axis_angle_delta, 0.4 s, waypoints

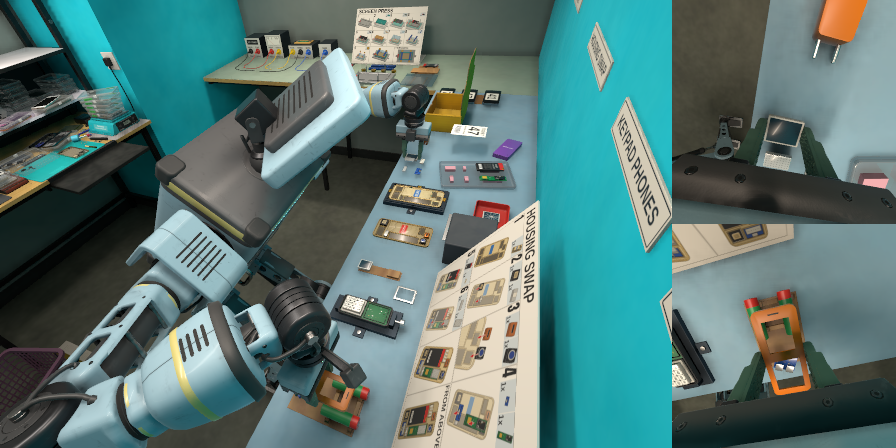R 417 -324 88, 1 -1 -100, -1 -100 1, 49. L 362 556 14, 0 1 -100, 100 0 0, 44. Base. Camera 597 -514 672, -36 65 -67, 91 40 -10

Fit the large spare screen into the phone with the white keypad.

right gripper: 3.9
left position: 0.0 0.6 0.4; gripper: 3.9
base: 0.0 0.0 0.0
